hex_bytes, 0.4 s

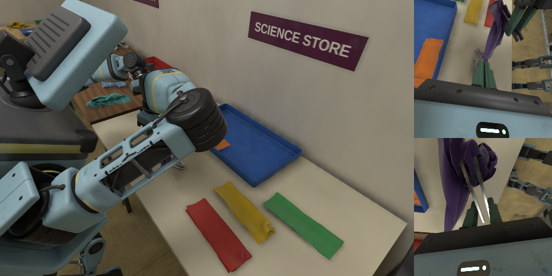R -179 512 661, -13 99 8, -47 1 -88, 22. L -201 487 825, 43 67 -61, -81 0 -58, 2. Base. Camera 714, 1 62 79, 100 -2 0

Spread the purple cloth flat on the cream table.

7FC800800800800800E028897BF885800800800FFF800800800
